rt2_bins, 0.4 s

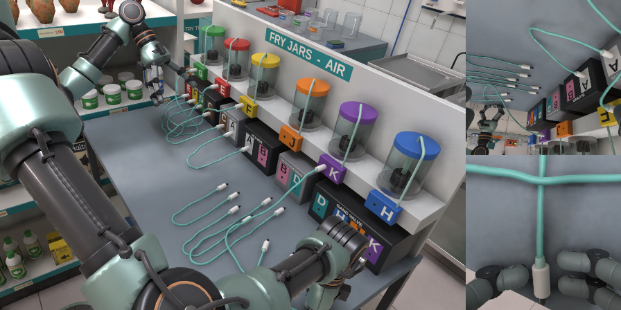R 385 -574 849, 1 1 -100, 93 35 2, 23, tips 0 -21 129, 12 19 131, -12 20 131. L 558 37 1069, 9 -66 -75, 99 14 0, 126, tips 0 75 146, 12 -74 146, -12 -74 147. Base. Camera -28 -668 1516, 63 51 -59, 67 -74 7

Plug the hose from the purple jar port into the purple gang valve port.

0 128 128 128 128 128 128 227 128 132 127 128 124 128 128 124 128 128 128 128 128 128 128 0 128 128 128 128 128 128 128 128 128 128 128 128
